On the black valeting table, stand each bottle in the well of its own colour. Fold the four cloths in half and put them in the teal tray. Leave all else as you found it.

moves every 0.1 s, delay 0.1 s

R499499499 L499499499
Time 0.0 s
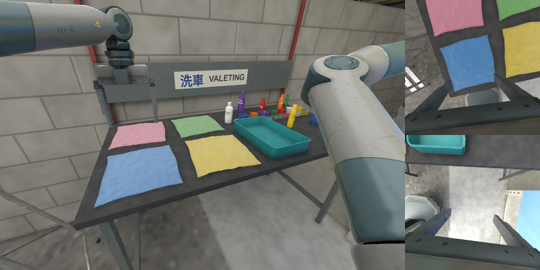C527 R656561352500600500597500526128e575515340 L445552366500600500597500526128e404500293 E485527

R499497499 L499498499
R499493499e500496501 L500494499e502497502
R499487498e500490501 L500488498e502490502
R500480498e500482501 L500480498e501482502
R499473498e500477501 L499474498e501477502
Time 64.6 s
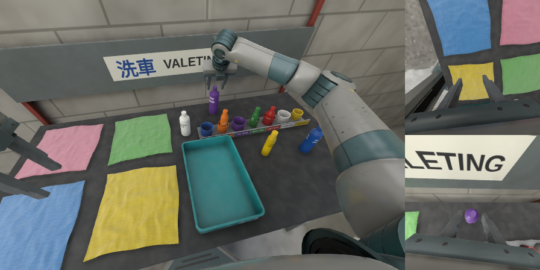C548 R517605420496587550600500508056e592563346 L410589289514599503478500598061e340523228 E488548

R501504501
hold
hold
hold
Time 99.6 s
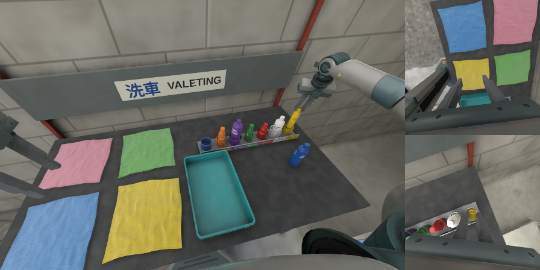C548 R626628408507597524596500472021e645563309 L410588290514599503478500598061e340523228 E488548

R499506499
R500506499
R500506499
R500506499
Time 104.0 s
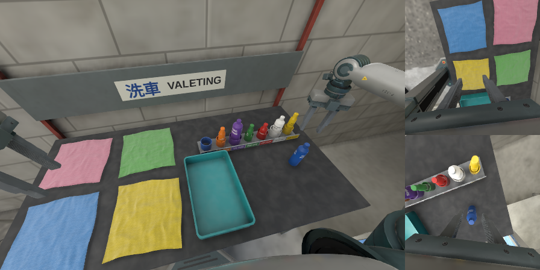C548 R619624365498600492597500474056e655558294 L410588290514599503478500598061e340523228 E488548

R494514471
R496518481
R497520487
R498522492
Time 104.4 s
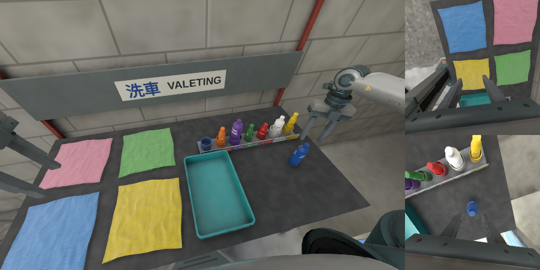C548 R617628357498599490597500474056e658557288 L410588290514599503478500598061e340523228 E488548

R498522495
R499520496
R499516497
R499510498
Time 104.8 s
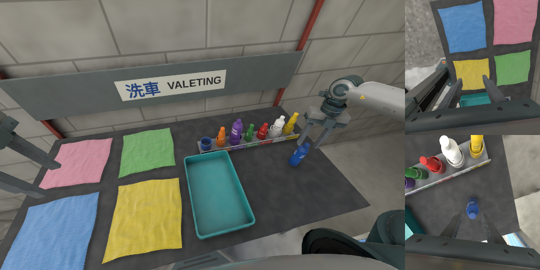C548 R617636355497599489596500474056e658559287 L410588290514599503478500598061e340523228 E488548

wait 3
R500499499
hold
hold
R500499499500500500495
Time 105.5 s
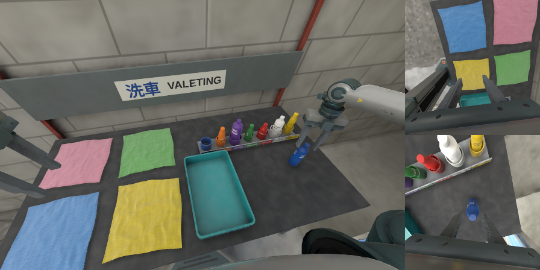C548 R616638355497599489597500474056e658559287 L410588290514599503478500598061e340523228 E488548

hold
R500499499500500500495
hold
R500499499500500500495
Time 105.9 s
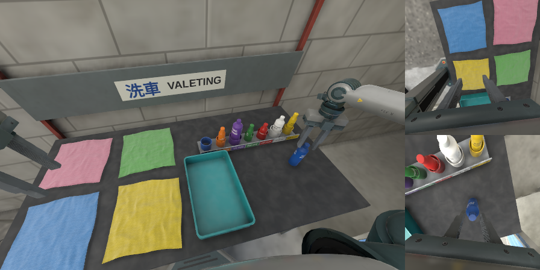C548 R617638355497599489597500474045e658559287 L410588290514599503478500598061e340523228 E488548

hold
R500499499500500500495
hold
R499499499500500500495
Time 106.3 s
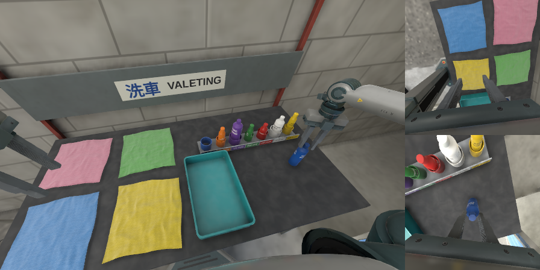C548 R617638355497599489597500474035e658559287 L410588290514599503478500598061e340523228 E488548

hold
R499499499500500500495
hold
R500499499501500500495
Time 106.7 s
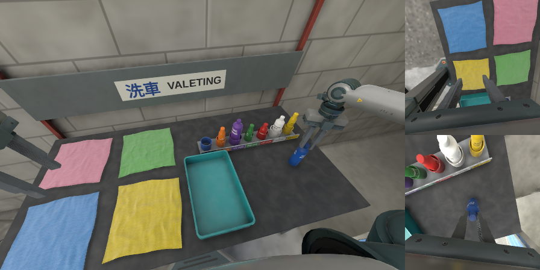C548 R616638355497599489597500474026e658559287 L410588290514599503478500598061e340523228 E488548

hold
R500499499500500500495
hold
R500499499500500500495
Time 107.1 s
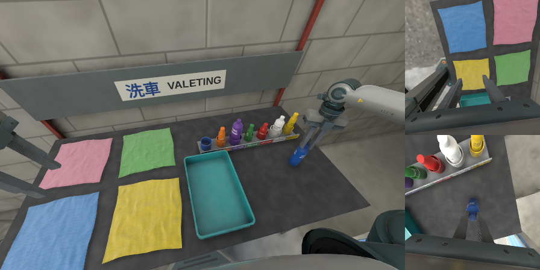C548 R617638355497599490597500474021e658559287 L410588290514599503478500598061e340523228 E488548

hold
R500499498500500500504
hold
hold
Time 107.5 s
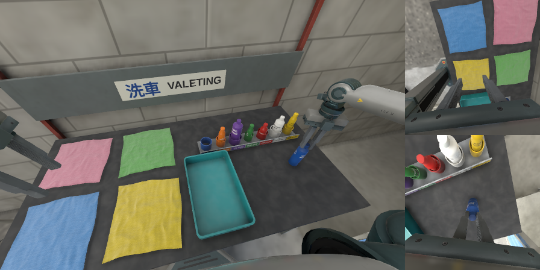C548 R617638355497599490597500474021e658559287 L410588290514599503478500598061e340523228 E488548

R500495499
R499491499
R498484500
R497479500
R497471500
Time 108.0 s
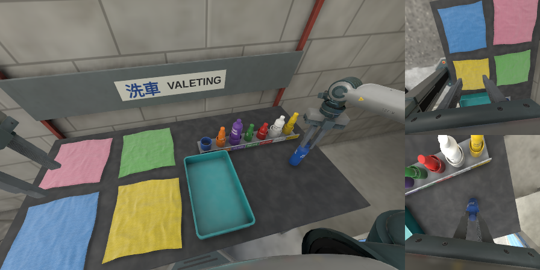C548 R616637355497599489597500474021e658559287 L410588290514599503478500598061e340523228 E488548

R495465500
R488460500
R478460501
R463467501500499500500e491498521
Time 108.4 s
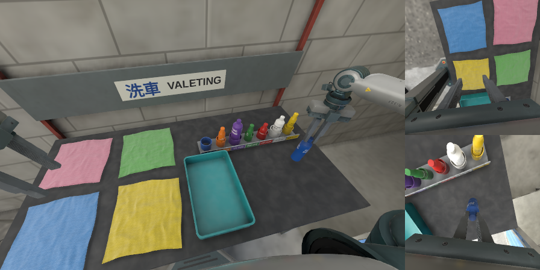C548 R615627355497599489597500474021e658557287 L410588290514599503478500598061e340523228 E488548

R451476502500498500500
R442485502500497500500
R438491501500496500500
R437495501
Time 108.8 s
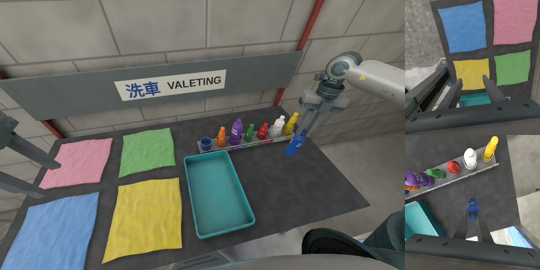C548 R601618356498599489597500475021e654557295 L410588290514599503478500598061e340523228 E488548

R437496501500497501500
R438496501500497501500
R438496501500497501500e468507541
R438496501500497500500e466505541
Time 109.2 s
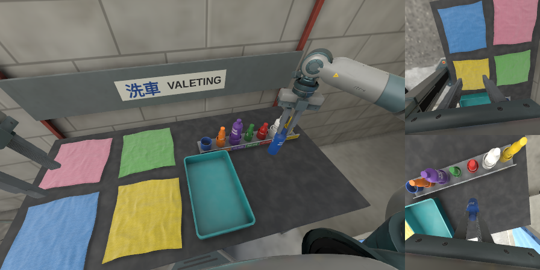C548 R584617356498599489598500479021e646560308 L410588290514599503478500598061e340523228 E488548

R437496501500497500500
R437496501500497500500
R437496501500497501500
R438496501500497501500
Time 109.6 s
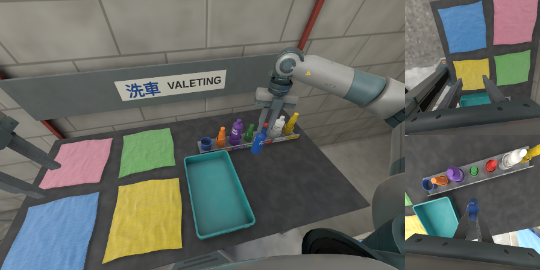C548 R561616357499599489598499482021e634562322 L410588290514599503478500598061e340523228 E488548

R438497501500497501500
R438497501501496500500
R438497501e450493533
R438496503501497500500e449487531
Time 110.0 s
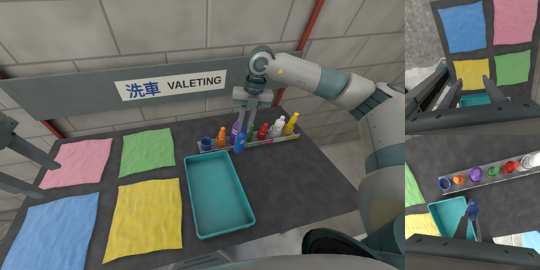C548 R541615357499599489599500486021e619564333 L410588289514599503478500598061e340523228 E488548

R440496506500496501500e446485529
R443498515500494501500
R449500525500492501500
R460501535501490500500
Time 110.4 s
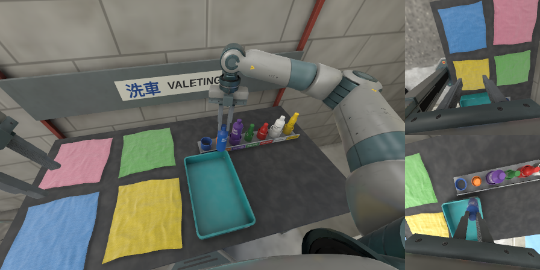C548 R521614360499599489600500491021e602560343 L410588289514599503478500598061e340523228 E488548

R470503541501489500500
R480506541501489500500
R487510536501490501500
R493515525
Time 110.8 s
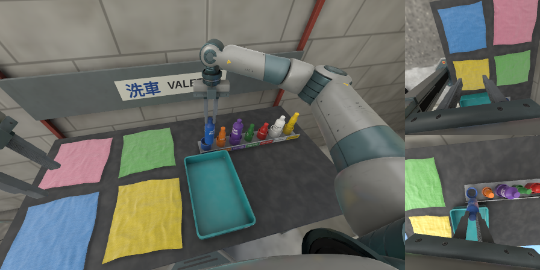C548 R509616372501599488600500502021e587560348 L410588289514599503478500598061e340523228 E488548

R497519514
R500518505
R501514501
hold
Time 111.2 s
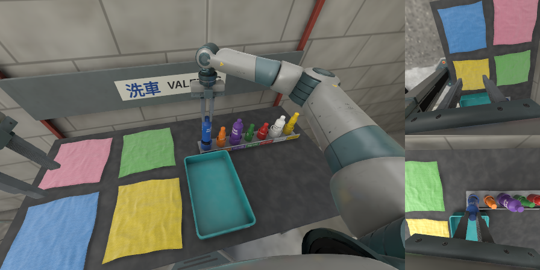C548 R506621378501599489600500508021e583562349 L410588289514599503478500598061e340523227 E488548

hold
hold
R501499499
hold
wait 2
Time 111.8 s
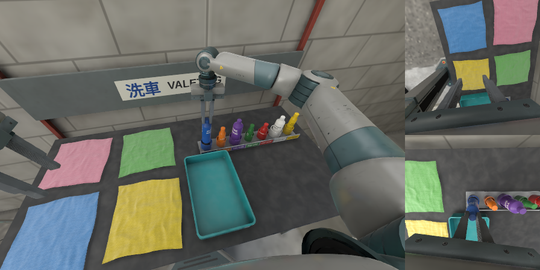C548 R507624378501599489600500508021e583563349 L410588289514599503478500598061e340523228 E488548

hold
R502499499
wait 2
R502499499
R502501499
R502503498
R502505498
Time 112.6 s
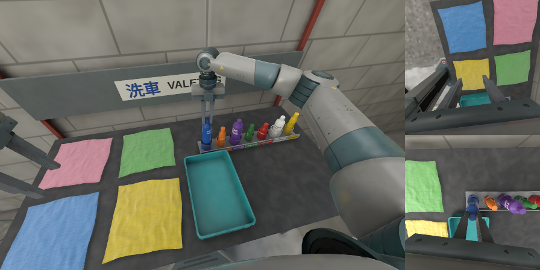C548 R507624378501599489600500508021e583564349 L410588289514599503478500598061e340523228 E488548

R502505498
R502505499
R501505499
R501506499
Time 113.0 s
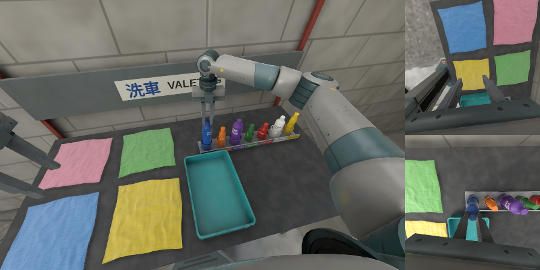C548 R507626378501599489600500508021e584565348 L410588289514599503478500598061e340523228 E488548

R501506499
R501506499
R501506499
R501506499
